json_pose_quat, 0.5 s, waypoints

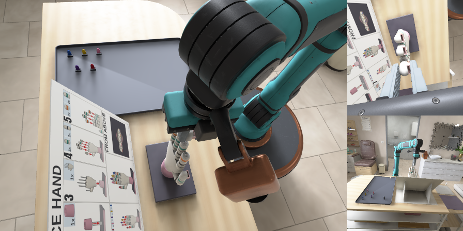R 600 235 297, 0 0 -100, -100 4 0, 19. Camera 723 382 692, -23 -42 -88, -96 26 12
{"arm": {"position": [0.600, 0.235, 0.297], "rotation": [0.001, 0.693, -0.721, 0.000], "gripper": 0.019}}

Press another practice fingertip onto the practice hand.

{"arm": {"position": [0.603, 0.237, 0.290], "rotation": [-0.001, 0.693, -0.721, 0.000], "gripper": 0.010}}
